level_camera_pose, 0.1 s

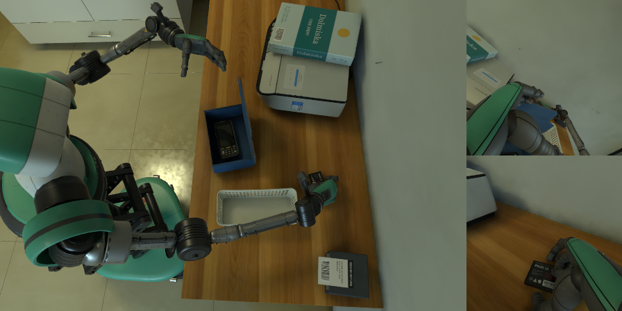R 208 1071 355, -14 81 57, 97 0 24, 38, tips 15 10 114, 15 83 115, 7 43 74, -10 40 66, -22 39 60. L -147 751 599, 22 16 -96, -97 0 -22, 96, tips 15 12 123, 21 -106 124, 4 -106 125, -13 -107 122, -28 -104 102. Base. Camera 1078, -7 92 39, 100 8 0
R552768339486581557597500524038t500500500i500500500m500500500r500500500l500500500 L463688400522516404403500478096t500500500i500500500m500500500r500500500l500500500 B500500500

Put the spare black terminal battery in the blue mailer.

R552769339486581557597500524038r500499500
